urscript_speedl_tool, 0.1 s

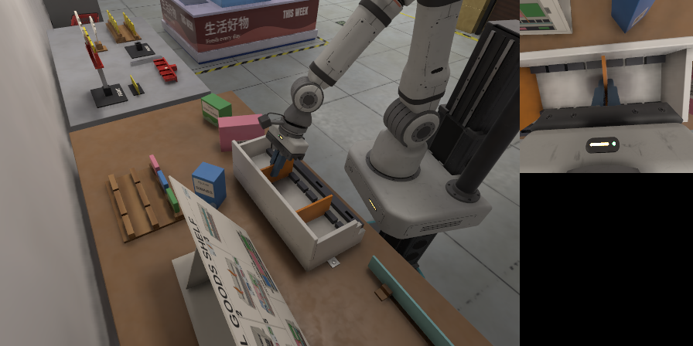R 49 573 612, -30 94 -17, -51 0 86, 4. Base. Camera 665, 1 69 72, 100 -2 0

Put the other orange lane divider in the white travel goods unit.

speedl(in_tool([0.000, 0.000, 0.000, 0.00, 0.00, 0.00]), a=5)
rq_move(195)
set_base([0.000, 0.000, 0.00])
